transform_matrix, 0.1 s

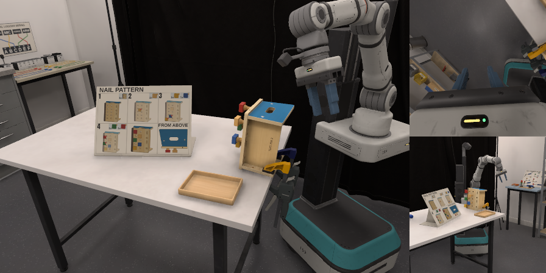R 314 -583 320, 37 6 -93, -93 0 -38, 45. Base. Camera 795 -1130 570, -83 36 -43, 42 91 -4
matrix: 0.025 -0.927 0.374 0.314 -0.998 -0.005 0.056 -0.583 -0.050 -0.375 -0.926 0.320; gripper: 0.045
base: 0.000 0.000 0.000

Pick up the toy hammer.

matrix: 0.025 -0.927 0.374 0.315 -0.998 -0.005 0.056 -0.583 -0.050 -0.375 -0.926 0.320
base: -0.044 -0.001 0.017
